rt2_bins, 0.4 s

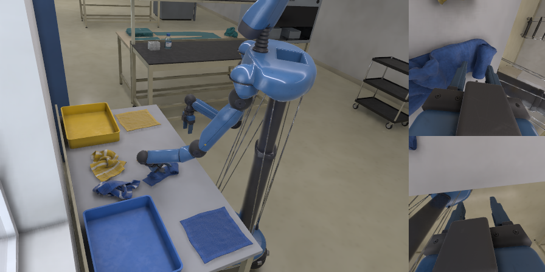R 395 -204 973, 0 0 -100, 66 -75 0, 59. L 446 111 865, -45 -58 -68, -54 -43 72, 44. Base. Camera 77 1511 2045, 10 -84 -54, -98 -18 11

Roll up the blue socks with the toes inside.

0 128 128 128 128 128 128 94 137 142 139 158 92 126 94 128 128 128
